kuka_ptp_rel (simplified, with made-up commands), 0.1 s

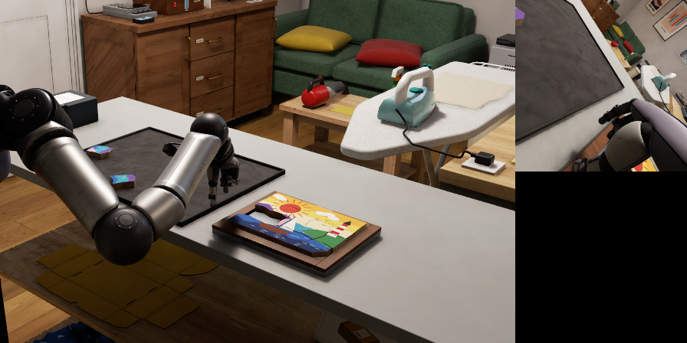R joints 130 132 64 127 -107 -72 1, 323 -411 908, 1 2 -100, 100 -4 0, 39, tips 13 3 105, 13 74 105, 6 36 62, -9 34 55. Torso joints 741. Base. Camera -913 -849 1522, 88 26 -39, 29 -96 3

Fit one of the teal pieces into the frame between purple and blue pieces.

PTP_REL {A1 0.96, A2 -3.15, A3 -2.77, A4 1.69, A5 0.85, A6 0.95, A7 2.27}
GRIP(39.4)
